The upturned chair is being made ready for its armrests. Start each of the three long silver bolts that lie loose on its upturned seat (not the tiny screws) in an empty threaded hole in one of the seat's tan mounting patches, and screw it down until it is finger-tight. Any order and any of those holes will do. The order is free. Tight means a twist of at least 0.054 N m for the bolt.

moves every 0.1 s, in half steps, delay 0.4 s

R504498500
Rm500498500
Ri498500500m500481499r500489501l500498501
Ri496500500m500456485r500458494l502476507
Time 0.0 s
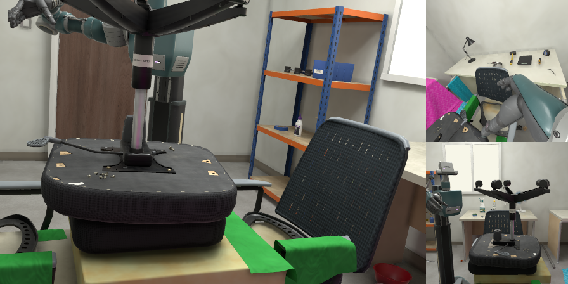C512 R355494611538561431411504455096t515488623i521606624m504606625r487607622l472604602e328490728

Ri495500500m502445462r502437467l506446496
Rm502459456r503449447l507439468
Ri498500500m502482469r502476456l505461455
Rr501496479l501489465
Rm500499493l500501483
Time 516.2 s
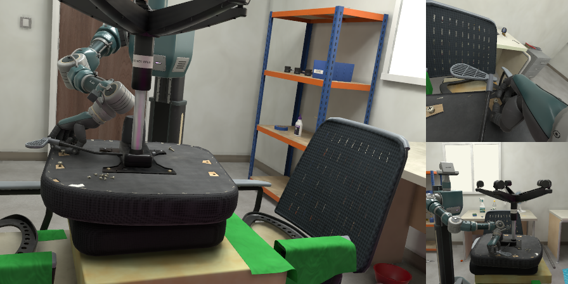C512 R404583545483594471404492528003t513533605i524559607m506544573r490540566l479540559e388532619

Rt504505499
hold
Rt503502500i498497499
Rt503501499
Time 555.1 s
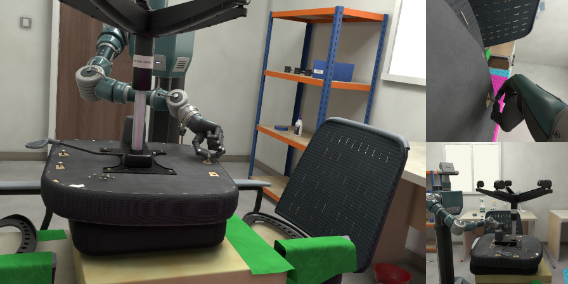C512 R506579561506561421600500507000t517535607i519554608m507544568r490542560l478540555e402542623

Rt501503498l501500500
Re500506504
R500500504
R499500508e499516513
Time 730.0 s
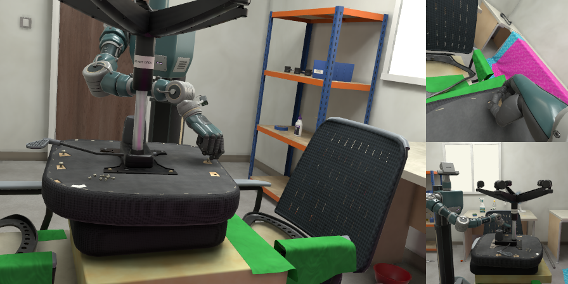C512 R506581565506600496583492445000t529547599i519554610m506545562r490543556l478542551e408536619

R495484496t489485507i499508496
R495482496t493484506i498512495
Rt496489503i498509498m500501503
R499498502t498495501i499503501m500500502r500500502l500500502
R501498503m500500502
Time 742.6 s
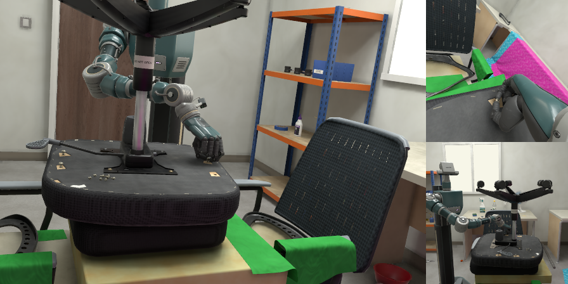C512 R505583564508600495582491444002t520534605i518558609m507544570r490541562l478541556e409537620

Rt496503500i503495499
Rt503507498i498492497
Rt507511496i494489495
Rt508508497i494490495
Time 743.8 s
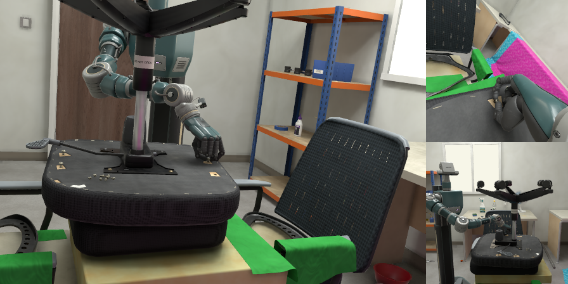C512 R505583564508600495582491444000t514538605i526552608m507544570r490541562l478541556e409537620

Rt505498500i494502500
Rt505497500i492505500
Rt505497500i493506500
R498500499t500498499i498504499
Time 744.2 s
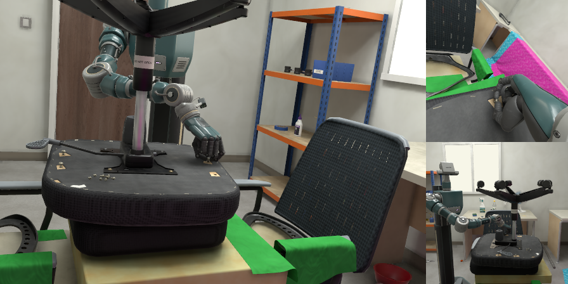C512 R505583564508600495582491444000t515538605i525553608m507544570r490541562l478541556e409537620

Rt496499500i504502500
Rt491500500i507499500
Rt490502500i509497500
Rt494503500i505495499
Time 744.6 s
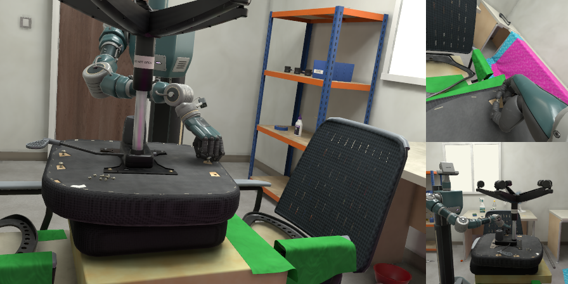C512 R506583564508600495582491444002t520534605i518559608m507544570r490541562l478541556e409537620

Rt500506499i499493498
Rt506510497i495490496
Rt507511496i494489495
Rt508507498i496491496
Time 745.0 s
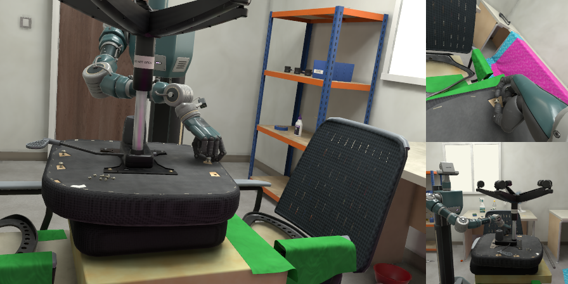C512 R505583564508600495582491444002t510534605i527558608m507544570r490541562l478541556e409537620

Rt507507497i496492495
hold
Rt507508495i495492494
hold
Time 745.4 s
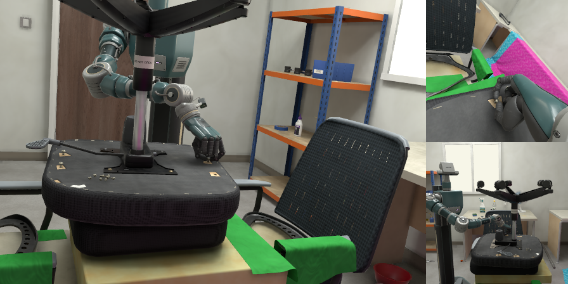C512 R505583564508600495582491444000t512539605i525553608m507544570r490541562l478541556e409537620

Rt507509495
hold
Rt508510494
hold
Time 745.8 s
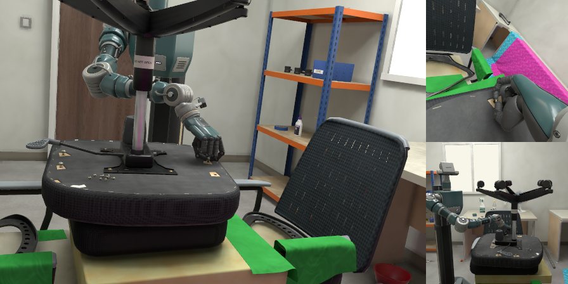C512 R505583564508600495582491444000t514538605i525553608m507544570r490541562l478541556e409537620

Rt505506496i496494496
Rt505500499i495501499
Rt505496500i495505500
hold
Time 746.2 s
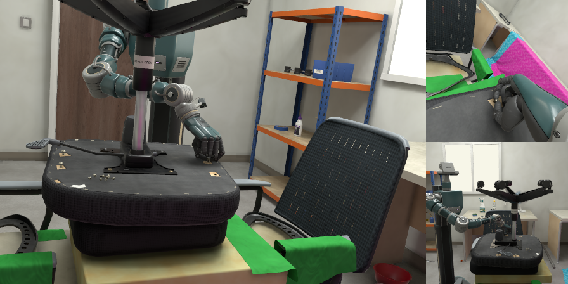C512 R505583564508600495582491444000t515538605i524554608m507544570r490541562l478541556e409537620

Rt500498500
Ri501501500
Rt498500500i502501499
Rt501500500i499500500
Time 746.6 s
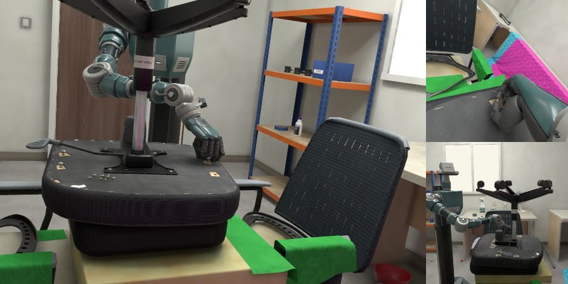C512 R506583564508600495582491444002t520534605i518558608m507544570r490541562l478541556e409537620

Rt500499500i499501500m500500502r500500501l500499501
Rt499499501i499502500m500499504r500499503l500500502
Rl500500502
R499492502r500500502l500500501
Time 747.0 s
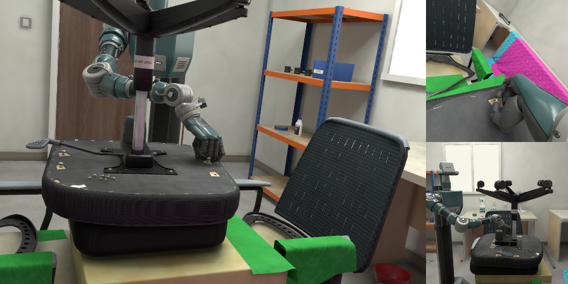C512 R505583564508600495582491444003t519534605i519560608m507544570r490541562l478541556e409537620

R501476503501500503500r500500501l500499501
R500460504504500506500e503466482
R503452508506500511500e507444473
R501458507505498513500l501499501e511444474
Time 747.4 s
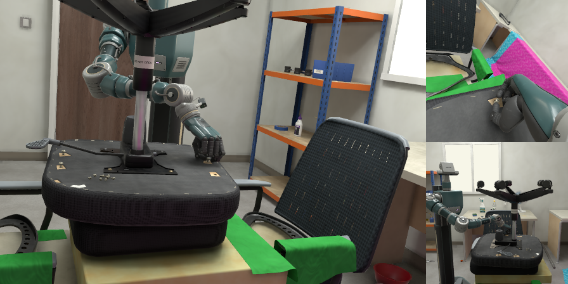C512 R505583564508600495582491444005t518533606i518562608m507543574r490540565l478541558e409537620

R502476505e509464484
hold
R499500502502500501500
hold
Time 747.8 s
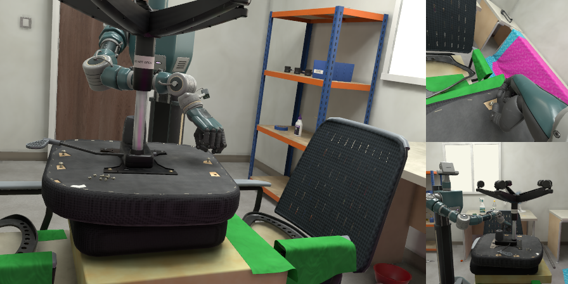C512 R506575565501600499583498444005t518533606i518562608m507543574r490540566l478540559e410528616

hold
Rt500499501i499501501
Rt500495506i499508509m499501508
Rt500484515i500523517m498510530
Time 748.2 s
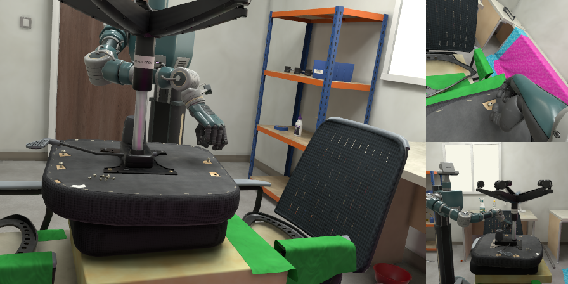C512 R506574565500600500583500444005t518533606i518562608m507543574r490540566l479539560e411526615

Rt498465517i504536515m497537547
Rt498463510i504534505m500559540
Rt499475502i506519499m502552520
Rt499489498m502524503
Rt499495499i502503500m501510499
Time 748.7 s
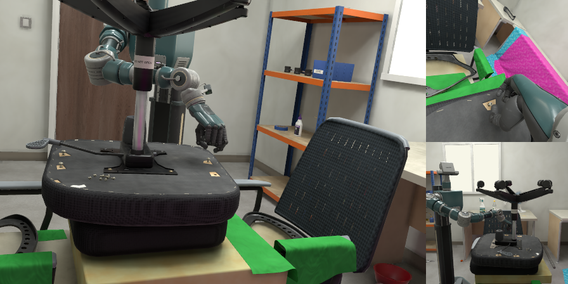C512 R506574565500600500583500444025t518522617i517578623m505547595r490540566l479539560e411526615

Ri500501500
Rt499504501i500496501m500498500
Rt500514501i500488501m500489500
Rt500516501i500485501m500487500
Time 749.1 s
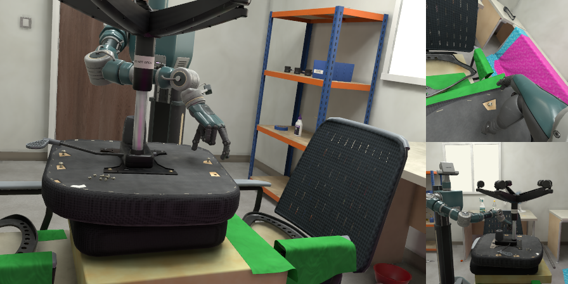C512 R506574565500600500583500444096t516490623i524605624m506602625r490540566l479539560e411526615

Rt500512500i500488500m500488500
Rt500511500i500488500m500488500
Rt500513500i500488500m500488500
Rt500514500i500488500m500488500
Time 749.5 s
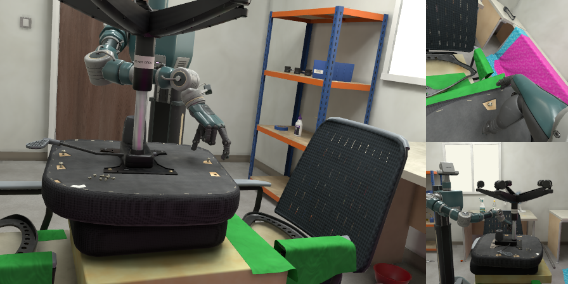C512 R506574565500600500583500444084t515498624i524597626m506597625r490540566l479539560e411526615

Rt500511500i500488500m500488500
Rt500509500i500488500m500488500
Rt500509500i500489500m500488500
Rt500508500i500494500m500495500
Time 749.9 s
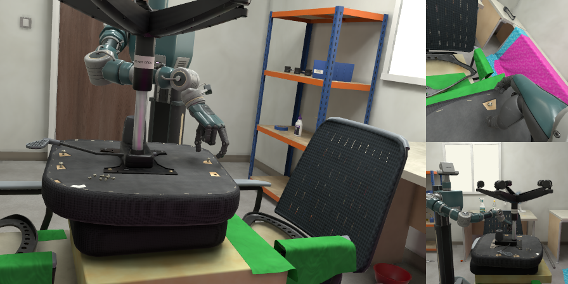C512 R506574565500600500583500444054t515513624i523581626m506582625r490540566l479539560e411526615

Rt500503500i500497500m500496500
Ri500498500
Rt500507498i500495499m500495499r500500499l500500499
Rt500502500i500498500m500499500r499500500l501500500
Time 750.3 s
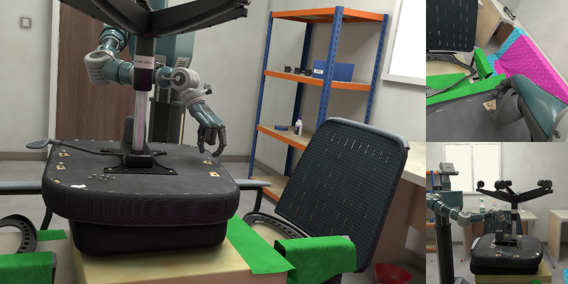C512 R506574565500600500583500444025t515526625i524566626m506567625r490540566l479539560e411526615

Ri500501500r500500501l500500501
Rr500500501l500500501
Rt500499500
hold
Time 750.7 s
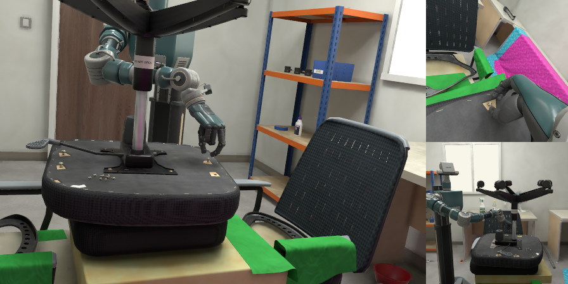C512 R506574565500600500583500444017t515531624i524562625m506563625r490540565l479539559e411526615

hold
R498508504
R498518504
R498522504
R500516504
R500510504
R500506504
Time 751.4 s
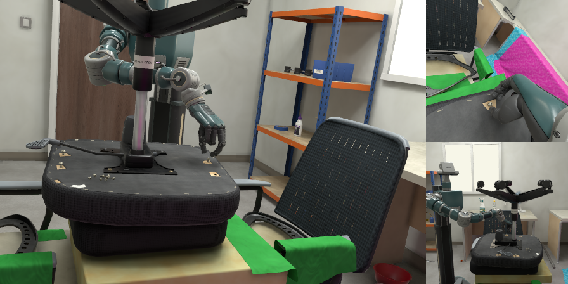C512 R505575565500600500583500444021t515529624i524565625m506565625r490540566l479539560e411527615

hold
R499500502
hold
hold
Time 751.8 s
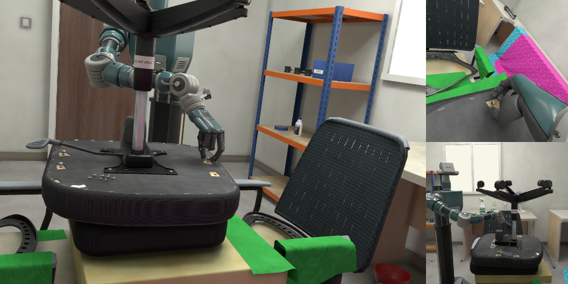C512 R505578566500600500583500444021t515529624i524565625m506565625r490540566l479539560e411529616

hold
Rt500504500i500495500m500496500
Rt500505500m500495500
Ri500495500
Rt500504500i500494500m500495500
Rt500504500i500495500m500495500
Rt500504500i500494500m500495500
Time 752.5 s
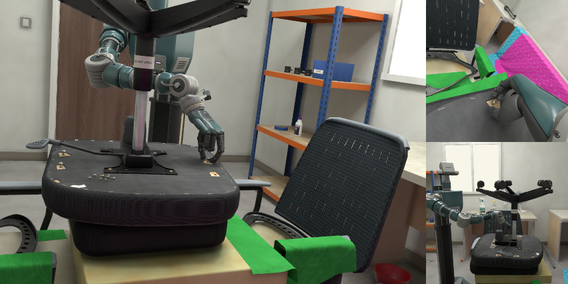C512 R505579566500600500583500444015t515532624i524561626m506562625r490540566l479539560e411529616

Rt500504500i500494500m500495500
Rt500501499i500497499m500499499
Rt501510496i499495497m500495497r500500498l500500498
Rt502519492i498493496m500491494r500500497l501500497
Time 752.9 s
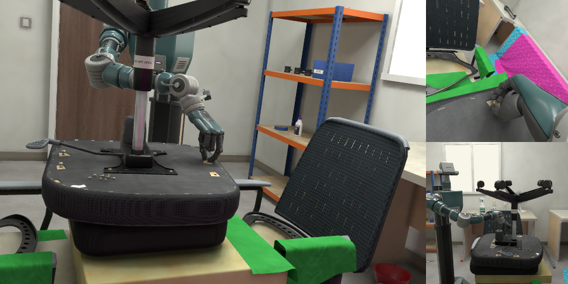C512 R505579566500600500583500444006t515536624i524556626m506557626r490540566l479539560e411529616

hold
Rr500500497l501501497
Rm499492496r500500497
Ri498494497r500500497l500500498
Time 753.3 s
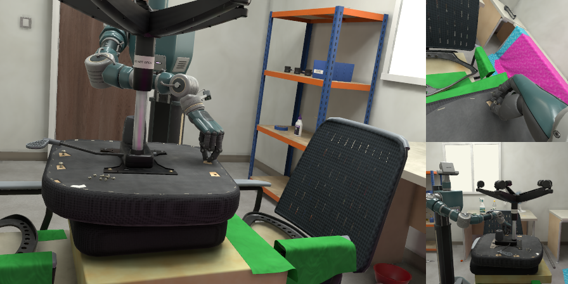C512 R505579566500600500583500444000t516538624i524551624m506556625r490540565l479539559e411529616

Rr500500497l500500498
Rt501519492i498493497m500491496l500500498
Rt501516494i498494498m500492497r500501497l500501498
Rt501519492i498493497m499491496l500501498
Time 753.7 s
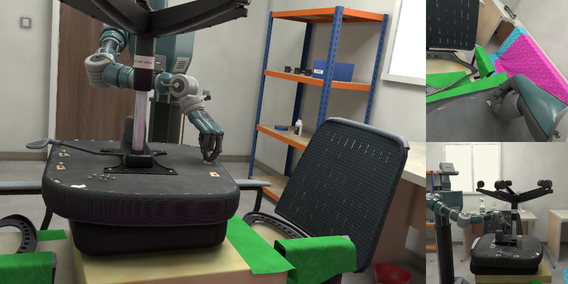C512 R505579566500600500583500444000t516540623i524551624m506555624r490540562l479540556e411529616

Rt501521491i498491496m499490495r500501498l500501498
Rt502524489i497490495m499488494r500501498
Rm500489494l500501499
Rt502524489i497491496m500488494r499501499
